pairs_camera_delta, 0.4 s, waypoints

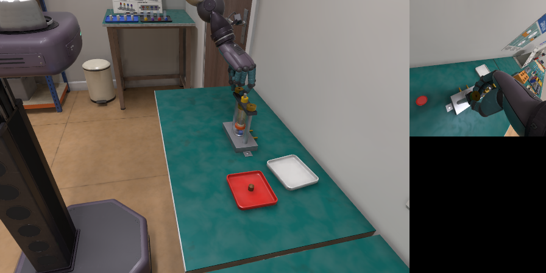R 104 -145 770, -5 80 60, 77 41 -49, 19, tips 15 29 124, 24 64 125, 6 62 125, -10 40 63, -21 39 57. Base. Camera 485, 5 -81 -59

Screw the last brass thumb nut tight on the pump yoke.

position x=+0 y=-1 z=+1 rotation rx=-2.8 ry=+46.2 rz=+34.1 grip=-15 thumb thumb_x=+1 thumb_y=+17 thumb_z=-5 index index_x=-1 index_y=-6 index_z=-2 middle middle_x=-1 middle_y=-7 middle_z=-3 ring ring_x=+0 ring_y=+0 ring_z=-4 little little_x=+0 little_y=+0 little_z=-3 | base forward=+0 left=+0 turn_left=+0.0
